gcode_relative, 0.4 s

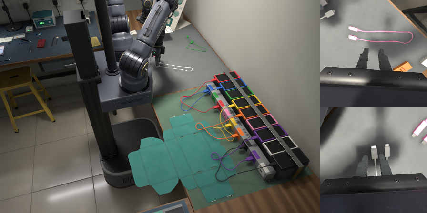R 270 139 37, 0 0 -100, 53 85 0, 26. L 264 338 131, 0 -1 -100, -52 86 -1, 23. Base. Camera -86 -1170 998, 19 68 -71, 96 -28 -2

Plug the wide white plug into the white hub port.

T1 G91 G1 X0.7 Y-0.6 Z-20.2 A-0.1 B0.1 C-0.2 S25.8
